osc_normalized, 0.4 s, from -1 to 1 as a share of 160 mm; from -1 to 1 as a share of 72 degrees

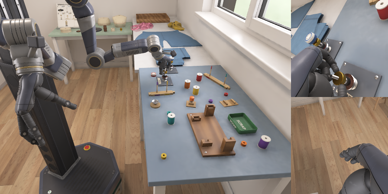R 347 -274 254, 52 20 -83, -15 -94 -32, 96, tips 15 -12 123, 21 106 124, 4 106 125, -13 107 122, -28 104 102. L 411 455 57, -1 -1 -100, -18 -98 1, 14, tips 17 -26 107, 17 -67 108, 6 -44 69, -10 -40 62, -22 -40 55. Base. Camera 704 -524 591, -32 76 -57, 92 39 -1

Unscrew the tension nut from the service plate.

[0.000, 0.000, 0.000, 0.000, 0.000, 0.000, -1.00, 0.000, 0.000, 0.000, 0.000, 0.000, 0.000, 0.000, 0.000, 0.000, 0.000, 0.000, 0.000, 0.000, 0.000, 0.000, 0.006, 0.000, -0.001, -0.002, -0.003, -0.558, 0.70, 0.000, 0.000, 0.000, 0.000, 0.000, 0.000, 0.000, 0.003, 0.011, 0.000, 0.001, 0.008, -0.001, 0.001, 0.007, 0.000, 0.000, 0.000]
